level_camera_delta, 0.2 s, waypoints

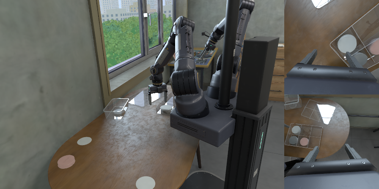R 443 335 1575, -50 86 13, 26 0 97, 88. L 72 553 1249, 0 100 0, 95 0 30, 97. Base. Camera 1398, -2 37 93, 100 6 0

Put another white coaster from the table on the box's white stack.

R500500500 L454495471500500500512 B500500500
